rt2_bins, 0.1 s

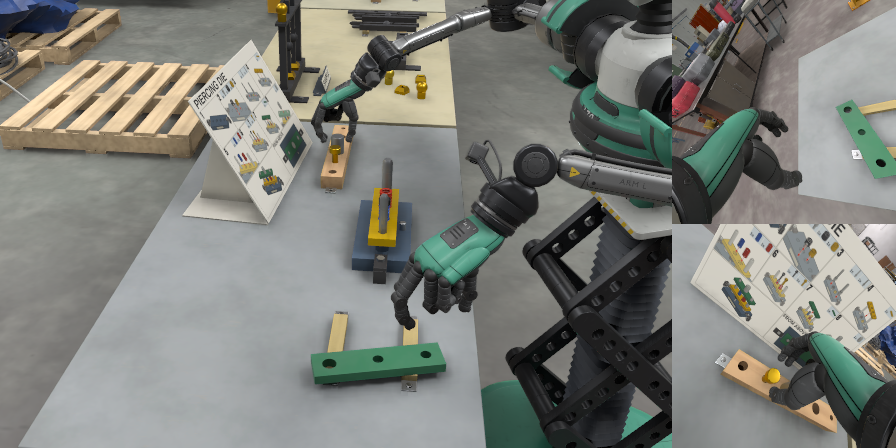R 505 -426 98, 0 1 -100, 97 -24 0, 42, tips 15 18 125, 24 75 125, 7 75 126, -10 40 66, -21 39 60. L 496 397 216, 0 1 -100, -98 -19 0, 66, tips 15 -6 125, 24 -87 125, 6 -87 126, -10 -40 66, -22 -39 59. Base. Camera 732 1115 782, -13 -85 -51, -99 14 0

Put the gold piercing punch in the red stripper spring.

0 129 128 121 128 128 128 171 128 130 128 128 126 128 128 126 128 128 128 128 128 128 128 128 128 128 128 128 128 80 128 128 128 128 128 128 128 128 128 128 128 128 128 128 128 128 128 128
